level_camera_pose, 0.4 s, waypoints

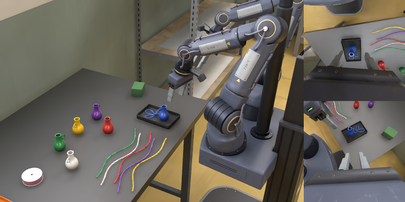R 203 741 1516, -48 82 -32, -56 0 83, 28. L 99 796 1334, -17 98 14, -66 -1 -75, 64. Camera 956, 0 52 85, 100 0 0
R551685629452582468444500583028 L525699584483598514434499425064

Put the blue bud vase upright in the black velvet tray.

done
